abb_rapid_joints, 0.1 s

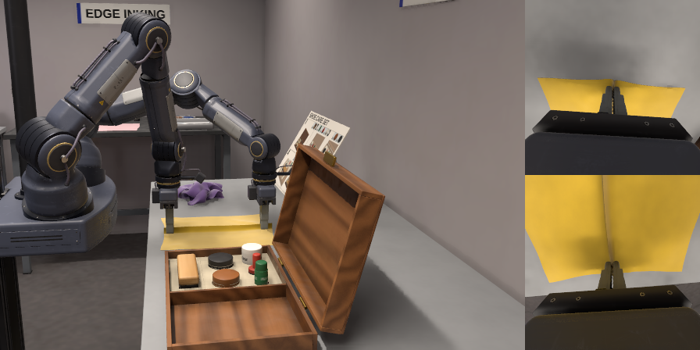R joints -36 54 -5 120 -36 21 70, 322 -11 863, 0 0 -100, -2 -100 0, 2. L joints -9 76 23 58 -48 63 44, 584 -15 863, 0 0 -100, -1 -100 0, 2. Torso joints 583. Base. Camera 319 -1468 1366, 17 96 -24, 98 -17 1
T_ROB_R: MoveAbsJ [-36.4,53.8,-5.1,120.0,-36.5,21.3,70.0], vmax, fine, tool0;
T_ROB_R: g_MoveTo 2.2;
T_ROB_L: MoveAbsJ [-8.9,76.3,23.2,58.5,-48.3,63.3,44.2], vmax, fine, tool0;
T_ROB_L: g_MoveTo 2.0;
Set_torso [583.3];
Set_base [0.0,0.0,0.0];

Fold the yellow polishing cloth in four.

T_ROB_R: MoveAbsJ [-36.4,53.4,-5.0,120.1,-36.4,21.6,69.9], vmax, fine, tool0;
T_ROB_R: g_MoveTo 4.1;
T_ROB_L: MoveAbsJ [-8.9,76.0,23.2,58.6,-48.2,63.7,44.1], vmax, fine, tool0;
T_ROB_L: g_MoveTo 0.8;
